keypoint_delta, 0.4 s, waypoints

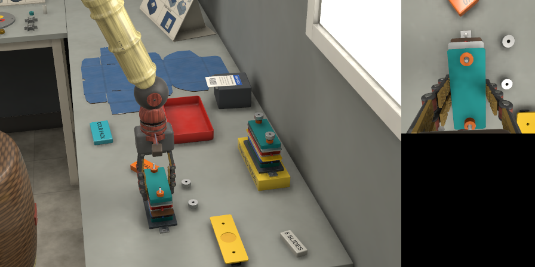R -122 995 1403, 1 100 0, 98 -1 20, 55. Base. Camera 1059, -1 51 86, 100 1 0

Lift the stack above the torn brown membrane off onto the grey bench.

R493415499525500504475500494 B500500500
